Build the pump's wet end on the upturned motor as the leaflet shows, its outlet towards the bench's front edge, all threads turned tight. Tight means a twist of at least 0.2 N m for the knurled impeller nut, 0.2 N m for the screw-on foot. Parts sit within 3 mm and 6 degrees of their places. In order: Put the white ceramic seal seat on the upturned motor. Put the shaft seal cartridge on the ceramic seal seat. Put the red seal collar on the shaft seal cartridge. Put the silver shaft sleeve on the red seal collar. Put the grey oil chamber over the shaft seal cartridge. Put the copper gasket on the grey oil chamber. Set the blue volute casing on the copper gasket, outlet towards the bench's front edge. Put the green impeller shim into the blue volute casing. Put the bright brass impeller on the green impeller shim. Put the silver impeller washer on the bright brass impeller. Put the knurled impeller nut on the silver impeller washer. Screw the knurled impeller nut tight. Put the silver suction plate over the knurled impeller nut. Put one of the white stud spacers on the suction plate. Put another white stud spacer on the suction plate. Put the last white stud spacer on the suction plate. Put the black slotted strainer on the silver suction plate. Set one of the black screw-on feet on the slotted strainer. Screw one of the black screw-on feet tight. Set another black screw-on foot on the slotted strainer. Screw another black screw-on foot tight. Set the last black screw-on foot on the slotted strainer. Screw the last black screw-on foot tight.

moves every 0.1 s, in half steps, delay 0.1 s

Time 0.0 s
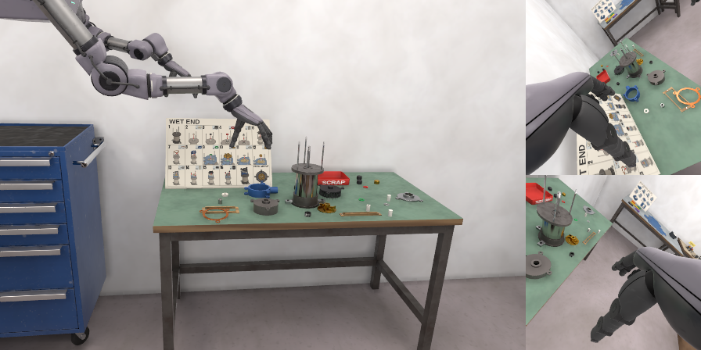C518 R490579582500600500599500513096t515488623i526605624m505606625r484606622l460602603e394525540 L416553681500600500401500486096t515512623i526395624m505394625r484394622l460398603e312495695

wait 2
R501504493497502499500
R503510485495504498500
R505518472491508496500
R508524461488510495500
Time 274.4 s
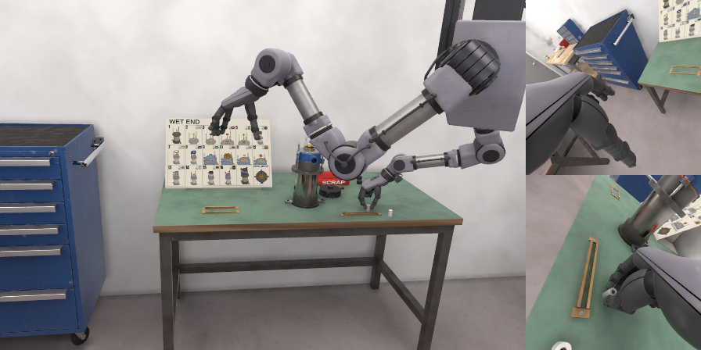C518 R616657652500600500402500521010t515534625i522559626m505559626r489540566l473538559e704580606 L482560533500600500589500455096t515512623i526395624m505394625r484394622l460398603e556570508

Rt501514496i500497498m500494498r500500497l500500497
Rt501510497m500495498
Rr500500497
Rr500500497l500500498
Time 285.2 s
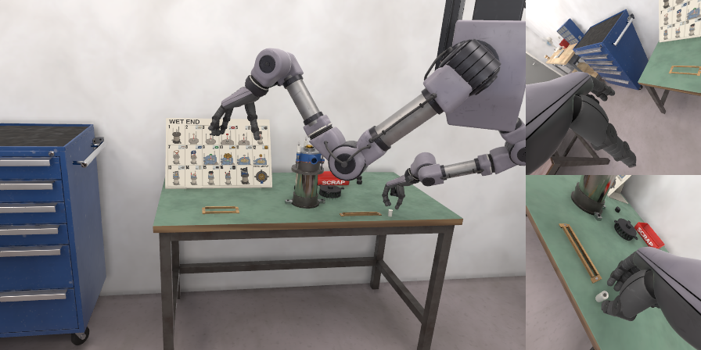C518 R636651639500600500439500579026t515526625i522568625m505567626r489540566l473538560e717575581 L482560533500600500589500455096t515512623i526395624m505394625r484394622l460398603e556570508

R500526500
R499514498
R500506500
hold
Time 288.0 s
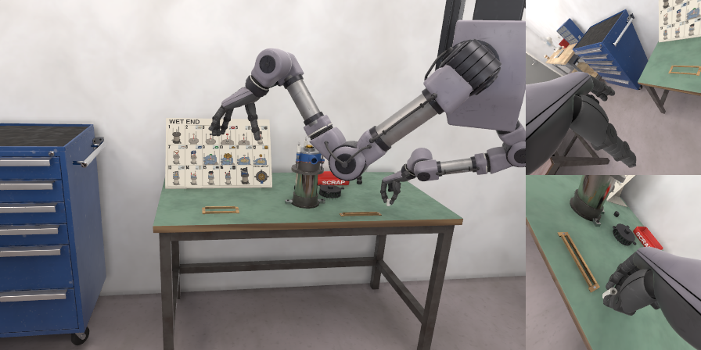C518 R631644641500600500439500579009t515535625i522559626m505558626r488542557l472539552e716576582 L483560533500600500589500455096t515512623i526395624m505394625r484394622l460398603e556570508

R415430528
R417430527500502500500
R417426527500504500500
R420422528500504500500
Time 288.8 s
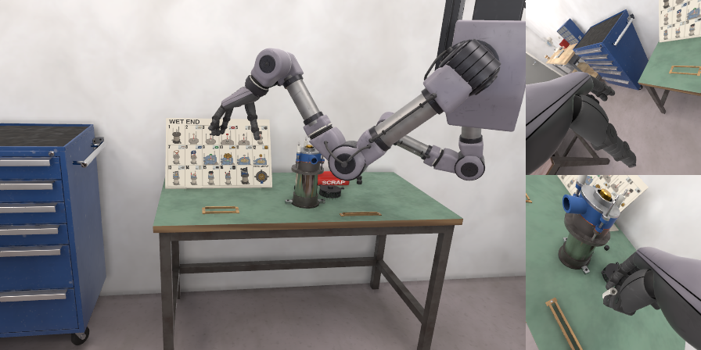C518 R599613651500600500442500582009t515535625i522559626m505558626r488542557l472540551e681592591 L482560533500600500589500455096t515512623i526395624m505394625r484394622l460398603e556570508

R430408522502506499500
R430410522502506499500
R429414520t500509497i500496498
R419422523500498500500
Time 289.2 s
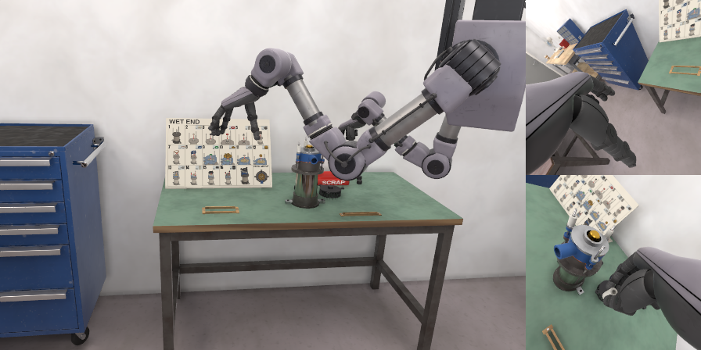C518 R584594656500600501446499584008t515535625i521559625m505558626r488543556l472540551e655593596 L482560533500600500589500455096t515512623i526395624m505394625r484394622l460398603e556570508

R415434528500492500500i500496499
R421460527500488500500
R436484521500486500500
R463498511500490500500
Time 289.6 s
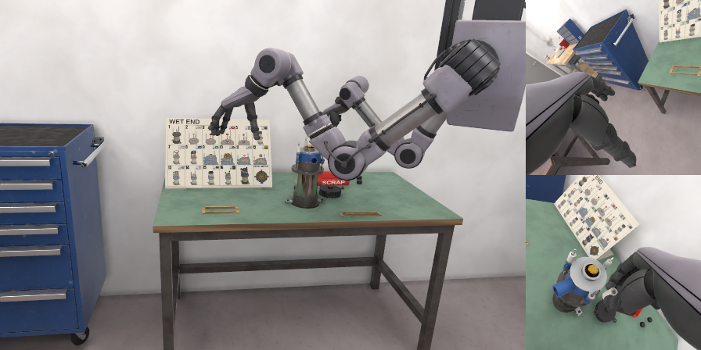C518 R567583661500600500440500580009t515535624i522559625m505558626r488543556l472540551e631586604 L482560533500600500589500455096t515512623i526395624m505394625r484394622l460398603e556570508

Rt501511497i500495498m500493497
hold
hold
Rt501509498i500496499m500494497
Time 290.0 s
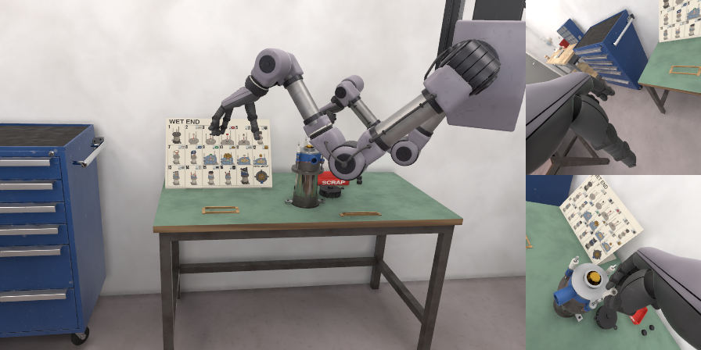C518 R565583662500600500439500579009t515535625i521559625m505558626r488543556l472540551e629585604 L482560533500600500589500455096t515512623i526395624m505394625r484394622l460398603e556570508

hold
R502502499
hold
hold
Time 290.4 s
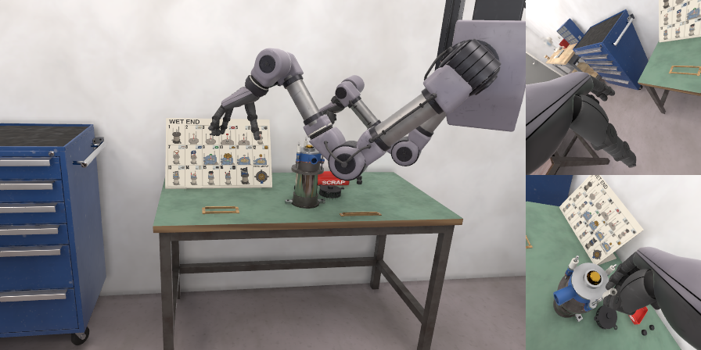C518 R565583662500600500439500579009t515535625i521559625m505558626r488543556l472540551e630585604 L482560533500600500589500455096t515512623i526395624m505394625r484394622l460398603e556570508

hold
R498510501
R498522501
R500526500
R500522500
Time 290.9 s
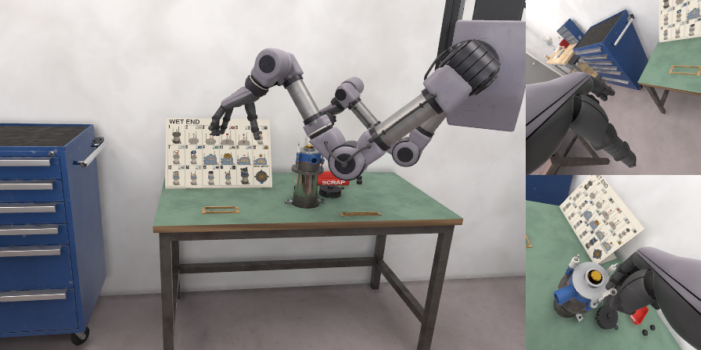C518 R565585662500600500439500579009t515535625i521559625m505558626r488543556l472540551e631586604 L482560533500600500589500455096t515512623i526395624m505394625r484394622l460398603e556570508

R500522500
R500528500
R500536500
R500540500
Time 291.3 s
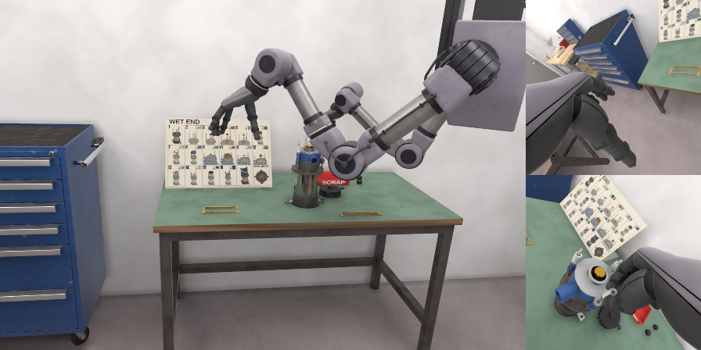C518 R565591662500600500439500579009t515535625i521559625m505558626r488543556l472540551e634588602 L482560533500600500589500455096t515512623i526395624m505394625r484394622l460398603e556570508

R500534500
R500526500
R500514500
hold
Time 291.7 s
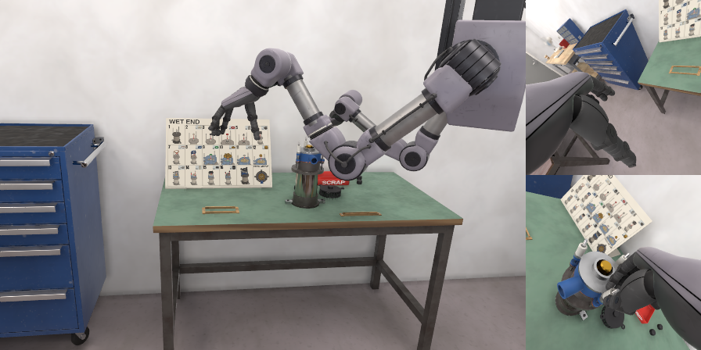C518 R565597662500600500439500579009t515535625i521559625m505558626r488543556l472540551e636589601 L482560533500600500589500455096t515512623i526395624m505394625r484394622l460398603e556570508

Rt501511497m500495498
hold
Rt501508498i500497499m500496499
Rt500503499i500499499m500499499
Rt500499500i500501500m500500499
Rm500501500
Rt500499500i500501500
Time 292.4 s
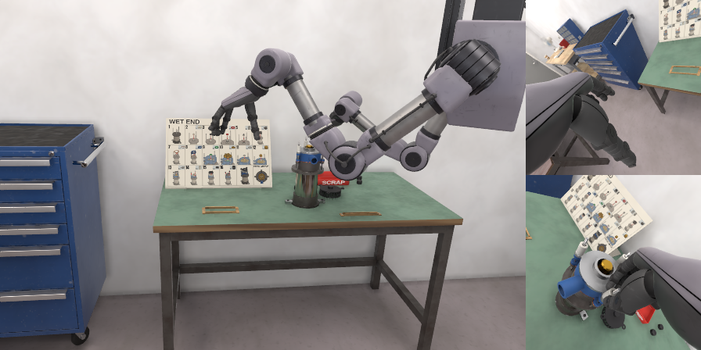C518 R565597662500600500439500579011t515533625i522560625m505559625r488543556l472540551e637589600 L482560533500600500589500455096t515512623i526395624m505394625r484394622l460398603e556570508

Rt500499500i500501500m500501500
Rt500497500i500503500m500503500
Rt500493499i501506500m500507499r500499503l500499502
Rt500495499r500499505l500499504
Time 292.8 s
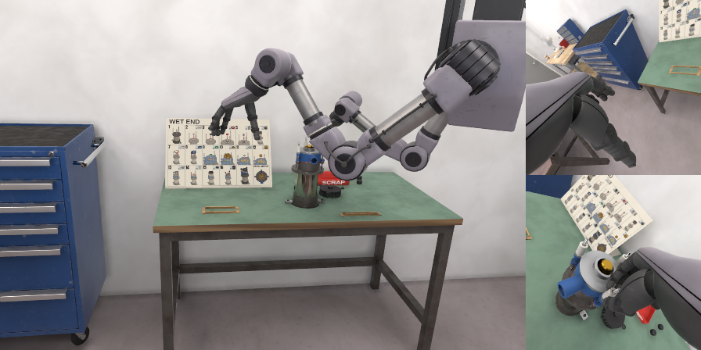C518 R565598662500600500439500579015t515531625i522562625m505561626r488543556l472540551e637589600 L482560533500600500589500455096t515512623i526395624m505394625r484394622l460398603e556570508

Rt500498499i500503500m500503499r500499505l500499504
R500498500r500499505l500499505
R500488500r500499505l500499504
R500476500r500499504l500499504
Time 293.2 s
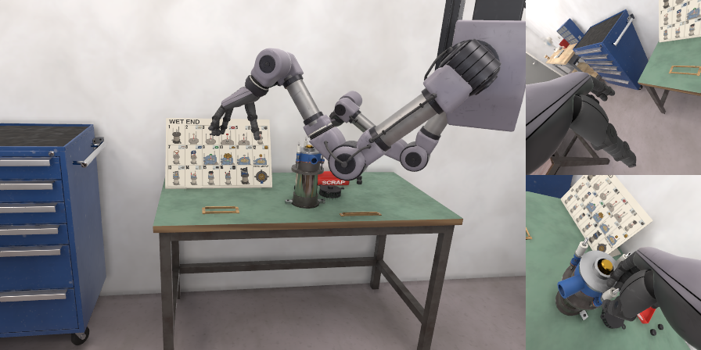C518 R565597662500600500439500579023t515528624i522566625m505566625r489541562l473538556e637589600 L482560533500600500589500455096t515512623i526395624m505394625r484394622l460398603e556570508

R500460500r500499503
R500450500
R500452500
R498460501
